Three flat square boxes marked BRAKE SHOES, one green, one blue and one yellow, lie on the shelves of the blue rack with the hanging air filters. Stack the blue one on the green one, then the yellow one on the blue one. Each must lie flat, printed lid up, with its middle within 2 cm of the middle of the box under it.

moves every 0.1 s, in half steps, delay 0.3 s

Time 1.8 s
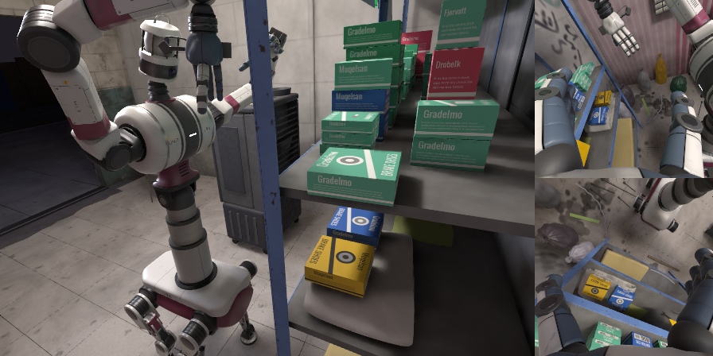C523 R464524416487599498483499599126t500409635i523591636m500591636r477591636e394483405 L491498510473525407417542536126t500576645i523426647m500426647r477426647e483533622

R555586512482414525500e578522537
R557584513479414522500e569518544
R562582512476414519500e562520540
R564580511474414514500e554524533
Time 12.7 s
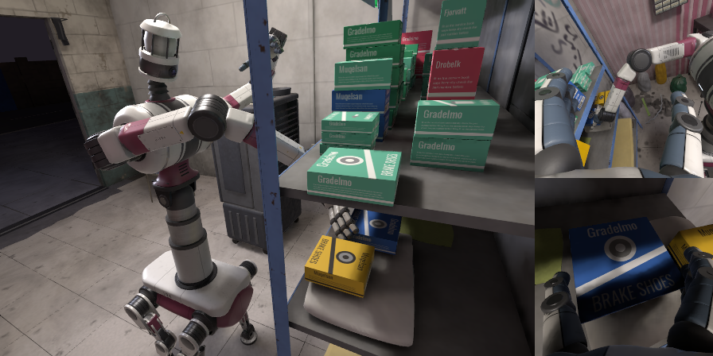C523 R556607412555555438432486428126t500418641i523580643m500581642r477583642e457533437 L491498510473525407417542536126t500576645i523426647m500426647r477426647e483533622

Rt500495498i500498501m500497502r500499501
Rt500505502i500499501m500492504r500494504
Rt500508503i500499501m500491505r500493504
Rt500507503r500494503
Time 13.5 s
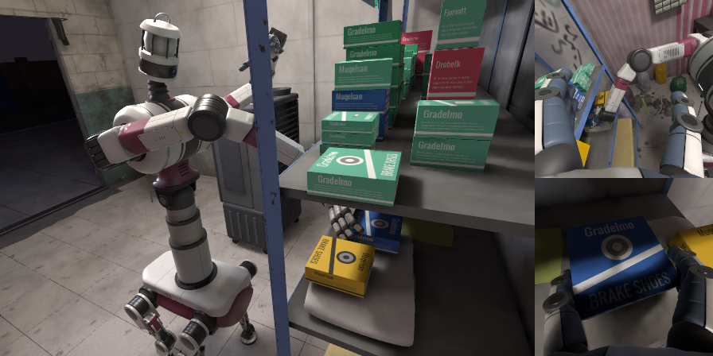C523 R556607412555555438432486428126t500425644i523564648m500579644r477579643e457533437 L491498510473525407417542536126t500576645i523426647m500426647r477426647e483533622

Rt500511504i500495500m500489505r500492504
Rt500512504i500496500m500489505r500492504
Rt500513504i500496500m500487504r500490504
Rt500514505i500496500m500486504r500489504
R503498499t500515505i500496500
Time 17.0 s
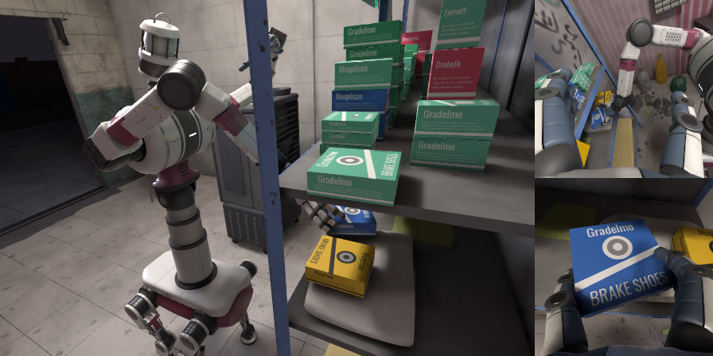C523 R540603422574554460462485409126t500429646i523548648m500574646r477576645e447512430 L491498510473525407417542536126t500576645i523426647m500426647r477426647e483533622

R502504501
Rt500521505r500482506
hold
hold
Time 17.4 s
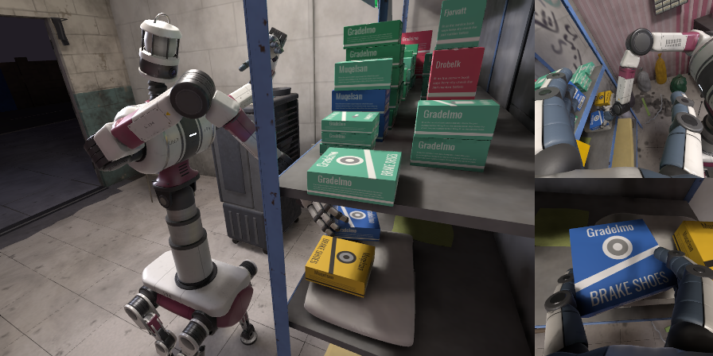C523 R543606422571552453454485413126t500429646i523548648m500574646r477576645e451517434 L491498510473525407417542536126t500576645i523426647m500426647r477426647e483533622

R500502500t500511503m500492503r500491503
Rt500501500m500501500r500501500
Rt500499500i500502500m500502500r500502499
Rt500498499i500503500m500502499r500502498
Rt500497499i500505500m500502499r500503498
Rt500492496i500513500m500506496r500507495
Rt500480488i500525497m500511493r500515490
Rt500475481i500531490m500520486r500520487
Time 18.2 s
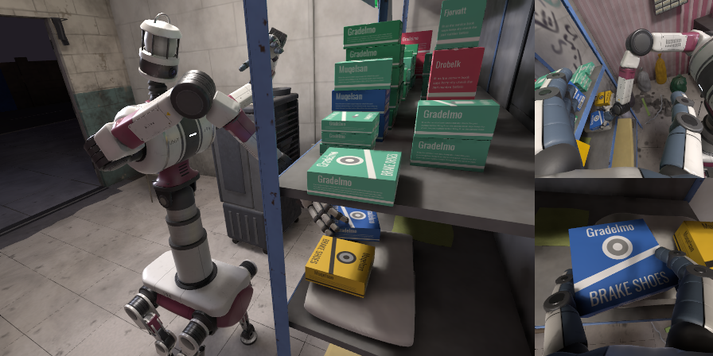C523 R544607422571552453454485413126t500426645i523549648m500578645r477579644e451517434 L491498510473525407417542536126t500576645i523426647m500426647r477426647e483533622

Rt500484488i500528489m500513492r500513492
Rt500493494i500522488m500506495r500503497
Rt500499499r500496501
Rm500499500r500496502
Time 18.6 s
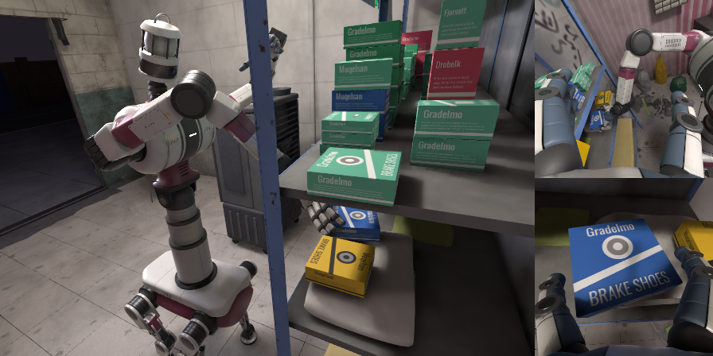C523 R543607422571552453454485413126t500408634i523577643m500592635r477596633e451517434 L491498510473525407417542536126t500576645i523426647m500426647r477426647e483533622

R501498498503496499500
R503498497509490499500
R506498496515482501500
R509496493516476502500
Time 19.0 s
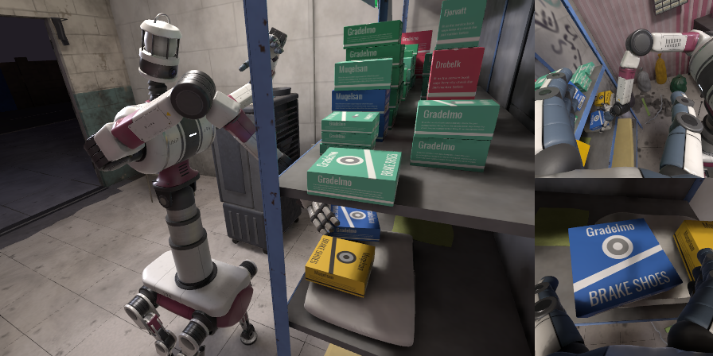C523 R544607422572552454454485412126t500404631i523594634m500594634r477594634e451517434 L491498510473525407417542536126t500576645i523426647m500426647r477426647e483533622

R508496495517476500500
R508496495516478502500
R506498496512484502500
hold
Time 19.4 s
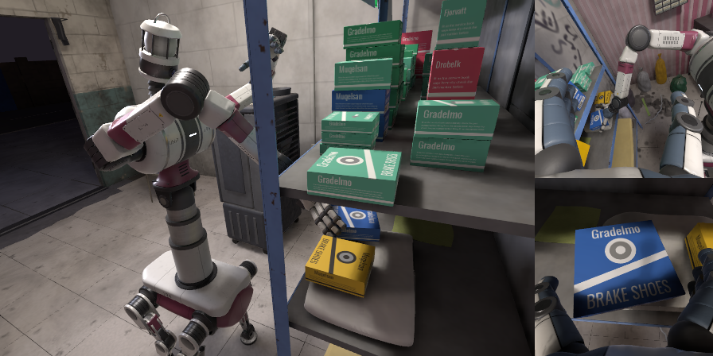C523 R545606421577556469466494406126t500405631i523594634m500594634r477594634e448516426 L491498510473525407417542536126t500576645i523426647m500426647r477426647e483533622

hold
hold
Rt500501501m500499501r500501500
Rt500505505i500503499m500495504r500503499
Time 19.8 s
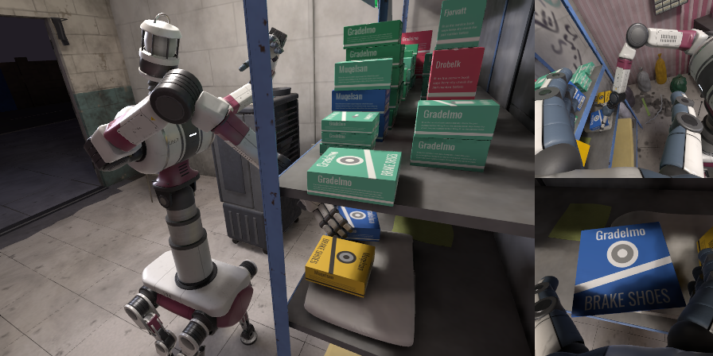C523 R546606421578559480475500403126t500405631i523594634m500594634r477594634e445516418 L491498509473525407417542536126t500576645i523426647m500426647r477426647e483533622

Rt500512510m500487509r500505498
Rt500517512i500503499m500483511r500505497
Rt500516510i500506497m500485509r500502499
Rr500503498
hold
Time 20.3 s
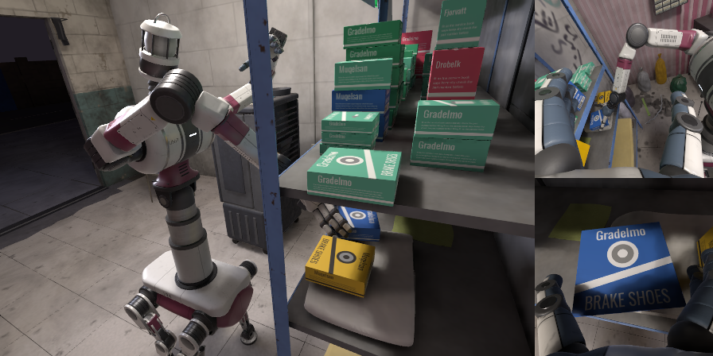C523 R546606421578559480475500403126t500410637i523597632m500586639r477599632e445516418 L491498510473525407417542536126t500576645i523426647m500426647r477426647e483533622

Rm500497502
Rt500502501
R500500500t500510504i500498502m500483505r500498502
Rt500520506i500495504m500467507r500494505
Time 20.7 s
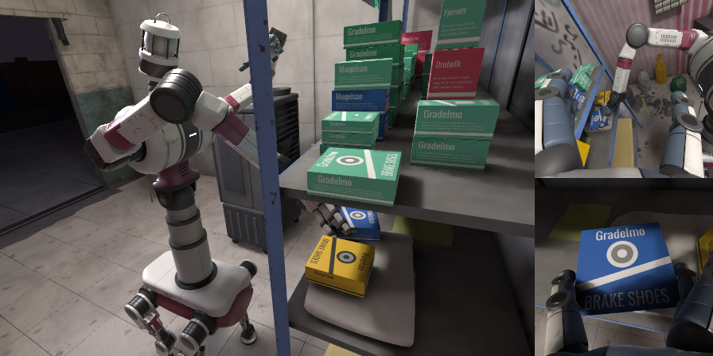C523 R546606421578559480475500403126t500423644i523603629m500576646r477602629e445516418 L491498510473525407417542536126t500576645i523426647m500426647r477426647e483533622

Rt500529507i500494505m500455505
Ri500494505r500494505
Rt500526505i500494505m500462503r500494505
Ri500494505r500493505
Ri500493505m500462503r500493505
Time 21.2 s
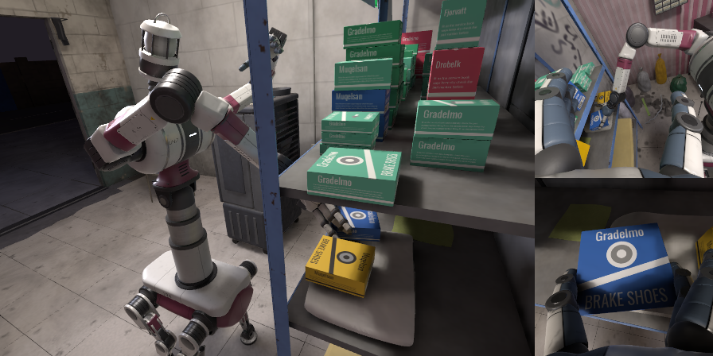C523 R546605421578559480475500403120t500429646i523598633m500567648r477598633e445516418 L491498510473525407417542536126t500576645i523426647m500426647r477426647e483533622

hold
Rr500493504
hold
R500496500i500498501r500493504
